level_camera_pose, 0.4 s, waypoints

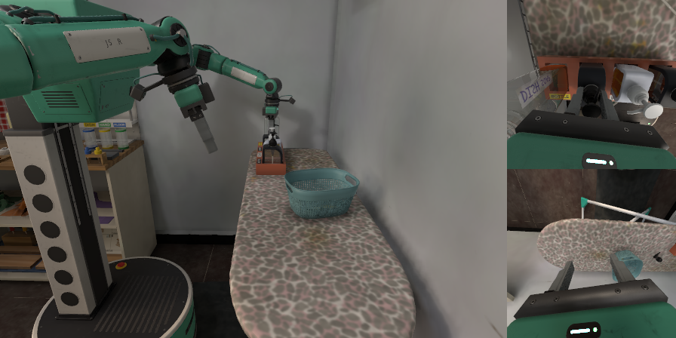R -96 166 616, 33 94 7, -21 0 98, 71. L 84 327 1384, 0 100 -1, -19 -1 -98, 32. Base. Camera 1170, 0 35 94, 100 1 0
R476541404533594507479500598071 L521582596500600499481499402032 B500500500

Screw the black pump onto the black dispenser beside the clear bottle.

L521581596500600499481499402048
